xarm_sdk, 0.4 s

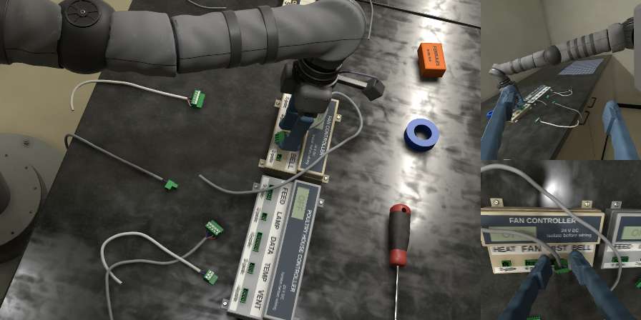R 686 -395 910, -14 -6 -99, -27 -96 10, 27. L 332 123 1189, 5 -100 -7, -92 -2 -38, 124. Camera 416 -922 1858, 16 46 -87, 97 -23 6
right.set_servo_cartesian([686.5, -394.6, 910.3, 174.4, 6.7, -16.4])
right.set_gripper_position(185)
left.set_servo_cartesian([332.4, 122.7, 1188.6, -100.1, -67.1, -167.6])
left.set_gripper_position(850)

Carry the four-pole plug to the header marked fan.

right.set_servo_cartesian([685.3, -394.2, 905.0, 174.9, 7.3, -16.2])
